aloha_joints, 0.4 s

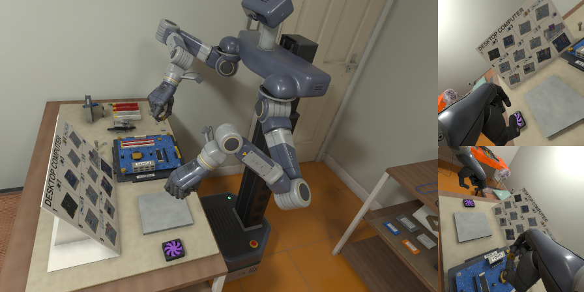R joints 26 108 -85 109 78 -63 53, 429 31 254, 2 1 -100, 79 62 2, 4, tips 18 33 106, 18 59 108, 7 45 63, -10 42 56, -22 42 51. L joints 82 55 -62 116 55 -91 13, 433 350 182, 0 0 -100, -100 1 0, 10, tips 18 -29 107, 17 -64 108, 6 -44 74, -10 -40 66, -22 -39 59. Torso joints 542. Base. Camera 617 903 797, -37 -73 -58, -92 36 14
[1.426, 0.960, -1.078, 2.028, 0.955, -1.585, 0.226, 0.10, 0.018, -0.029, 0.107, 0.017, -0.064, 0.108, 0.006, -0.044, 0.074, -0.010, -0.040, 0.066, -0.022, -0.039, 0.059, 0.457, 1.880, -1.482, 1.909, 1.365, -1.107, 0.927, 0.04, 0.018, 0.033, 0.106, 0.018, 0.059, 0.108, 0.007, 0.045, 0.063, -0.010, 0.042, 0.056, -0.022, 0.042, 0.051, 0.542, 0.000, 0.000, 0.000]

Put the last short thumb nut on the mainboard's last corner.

[1.426, 0.959, -1.079, 2.028, 0.953, -1.584, 0.226, 0.10, 0.018, -0.029, 0.107, 0.017, -0.064, 0.108, 0.006, -0.044, 0.074, -0.010, -0.040, 0.066, -0.021, -0.039, 0.059, 0.375, 1.792, -1.623, 2.076, 1.132, -1.064, 1.134, 0.00, 0.019, 0.038, 0.104, 0.020, 0.052, 0.105, 0.007, 0.045, 0.063, -0.011, 0.042, 0.056, -0.021, 0.042, 0.050, 0.542, 0.000, 0.000, 0.000]
